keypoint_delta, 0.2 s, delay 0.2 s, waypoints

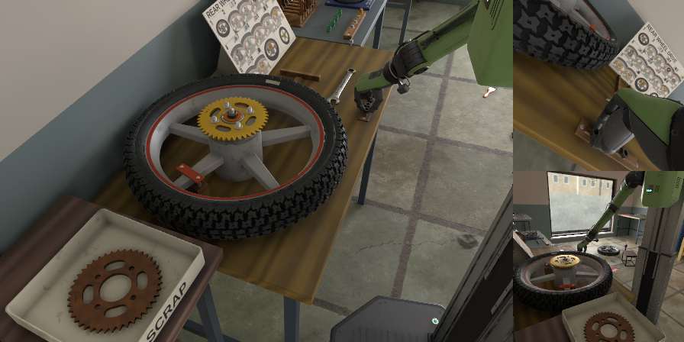R 283 749 1015, 7 99 14, -89 0 46, 5, tips 15 31 124, 16 58 125, 7 44 65, -10 42 57. Base. Camera 777, -4 70 71, 100 6 0

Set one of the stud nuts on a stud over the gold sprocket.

R497475499495501502503501498t501512497i501489497m500501498r499501498 B500500500
